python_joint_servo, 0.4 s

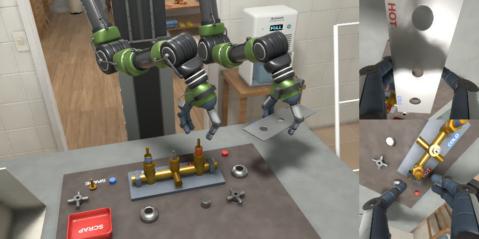R joints -30 24 89 8 -77 168, 577 75 177, -4 -4 -100, -74 -67 5, 48, tips 0 -33 146, 12 31 146, -12 32 146. L joints 10 11 103 -9 -76 -168, 576 329 153, -1 0 -100, 92 40 -1, 56, tips 0 38 145, 12 -35 146, -12 -35 146. Torso joints 790. Base. Camera 1346 -131 693, -84 17 -51, 22 98 -4
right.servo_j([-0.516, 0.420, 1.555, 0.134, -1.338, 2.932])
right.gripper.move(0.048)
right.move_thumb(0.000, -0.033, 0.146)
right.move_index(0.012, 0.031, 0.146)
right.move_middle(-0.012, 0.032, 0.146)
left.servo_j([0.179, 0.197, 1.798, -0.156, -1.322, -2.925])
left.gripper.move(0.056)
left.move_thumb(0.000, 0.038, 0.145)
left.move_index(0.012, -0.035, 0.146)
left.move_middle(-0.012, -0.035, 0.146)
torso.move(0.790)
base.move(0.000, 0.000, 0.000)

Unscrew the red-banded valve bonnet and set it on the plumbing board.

right.servo_j([-0.518, 0.394, 1.504, 0.130, -1.262, 2.933])
right.gripper.move(0.047)
right.move_thumb(0.000, -0.033, 0.145)
right.move_index(0.012, 0.031, 0.147)
left.servo_j([0.179, 0.197, 1.800, -0.156, -1.324, -2.925])
left.gripper.move(0.041)
left.move_thumb(0.000, 0.030, 0.144)
left.move_index(0.012, -0.031, 0.145)
left.move_middle(-0.012, -0.031, 0.146)
